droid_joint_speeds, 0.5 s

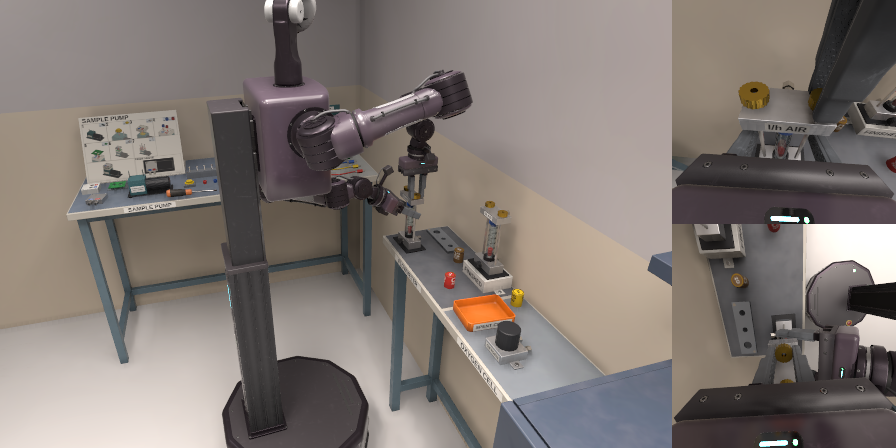R joints 109 10 -110 98 -71 16 88, 435 6 197, 0 0 -100, -100 1 0, 23. L joints -10 12 -58 119 65 -35 -16, 437 36 126, 86 -2 -50, -2 -100 0, 67. Torso joints 792. Base. Camera -212 -1219 805, 27 85 -46, 95 -31 -2

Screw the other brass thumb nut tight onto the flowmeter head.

[0.00, -0.01, 0.00, 0.00, -0.01, 0.00, 0.00, 0.67, 0.00, 0.00, 0.00, 0.00, 0.00, 0.00, 0.00, 0.44, 0.000, 0.000, 0.000, 0.000]
